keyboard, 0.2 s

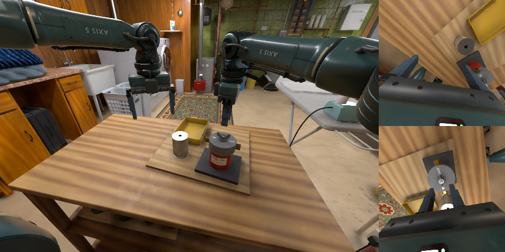R 119 221 412, 0 100 -1, -39 -1 -92, 36. L -115 203 426, -1 100 1, 94 0 33, 110. Base. Camera 446, 0 51 86, 100 0 0

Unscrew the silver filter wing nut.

R> a1 f19 w1
